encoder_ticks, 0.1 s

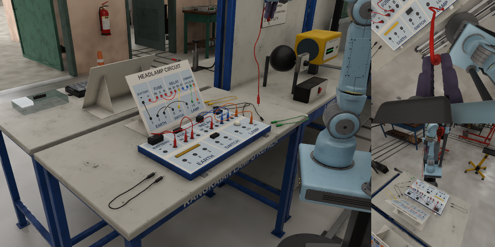R joints -5 -5 -5 73 -57 130 2, 378 -37 520, 13 -17 -98, -79 -61 0, 10. Torso joints 515. Base. Camera 335 1231 666, 24 -87 -43, -96 -27 0
1991,1993,1989,2883,1396,3525,2071,10,515,0,0,2048

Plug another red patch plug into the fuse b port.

1991,1993,1989,2883,1396,3525,2071,0,515,0,0,2048
